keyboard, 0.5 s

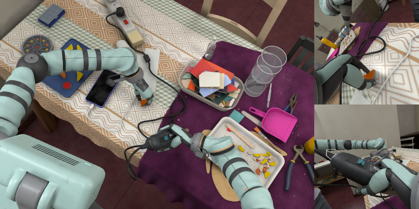R 63 1007 362, -86 44 -28, -36 -11 93, 13, tips 11 14 106, 21 47 104, 5 33 91. L 25 1144 568, -1 100 0, -81 -1 58, 10, tips 13 -23 105, 13 -54 106, 6 -37 58. Base. Camera 1155, 6 90 44, 100 -7 0

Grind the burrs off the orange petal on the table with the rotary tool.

R> x13 L> d1 r2 s3 e10 x10
